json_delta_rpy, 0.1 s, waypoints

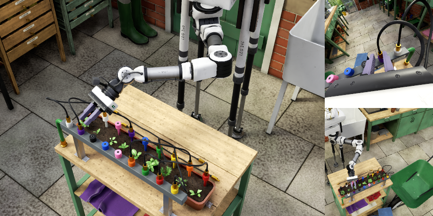R 940 -206 1076, 80 -37 -47, -42 -91 0, 23. Base. Camera 1743 504 2199, -63 -30 -72, -43 90 -1

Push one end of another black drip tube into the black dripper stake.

{"arm": {"position": {"x": -10.5, "y": 54.2, "z": 34.5}, "rotation": {"roll": 0.1, "pitch": 0.0, "yaw": -0.3}}, "base": {"forward": 0.5, "left": 0.5, "turn_left": -0.1}}
